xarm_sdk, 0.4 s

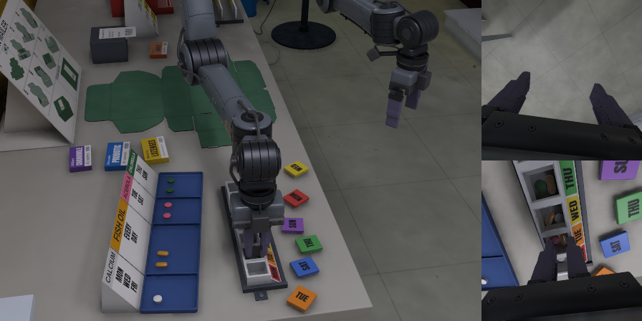R 436 -519 847, 0 0 -100, 72 70 0, 19. L 493 -16 929, 0 0 -100, 0 100 0, 94. Base. Camera 925 -1210 1669, -49 64 -59, 80 61 0
right.set_servo_cartesian([436.0, -518.6, 846.9, -179.9, 0.1, 134.3])
right.set_gripper_position(174)
left.set_servo_cartesian([492.9, -16.4, 929.2, 180.0, 0.0, 180.0])
left.set_gripper_position(850)
base.move(0.0, 0.0, 0.0)

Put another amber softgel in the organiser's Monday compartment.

right.set_servo_cartesian([384.4, -562.0, 854.5, -180.0, 0.1, 100.6])
left.set_servo_cartesian([492.6, -16.6, 929.1, 180.0, 0.0, 180.0])
base.move(0.0, -0.1, 0.0)
